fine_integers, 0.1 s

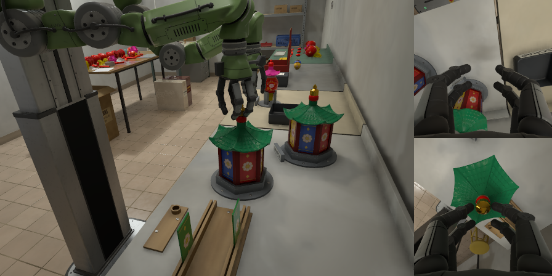R 542 -27 228, 0 0 -100, 71 -71 0, 30, tips 18 -23 146, 18 23 147, -18 23 146, -18 -23 146. L 534 325 180, 7 -2 -100, 26 97 0, 44, tips 18 30 147, 18 -30 146, -18 -30 147, -18 30 147. Base. Camera 704 -679 473, -32 84 -43, 94 33 -6
54190,-2722,22807,29007,12048,-11,3023,1806,-2317,14611,1842,2305,14653,-1842,2285,14650,-1842,-2298,14614,53422,32513,18042,3962,30461,-170,4364,1842,2981,14694,1842,-2983,14620,-1842,-2967,14707,-1842,2958,14680,0,0,0

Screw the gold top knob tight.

54598,-3038,22834,27153,15769,-34,3015,1806,-2330,14531,1842,2314,14579,-1842,2285,14632,-1842,-2307,14609,53434,32537,18039,3963,30460,-152,4405,1842,2980,14699,1842,-3014,14626,-1842,-3012,14627,-1842,3002,14717,3,17,1
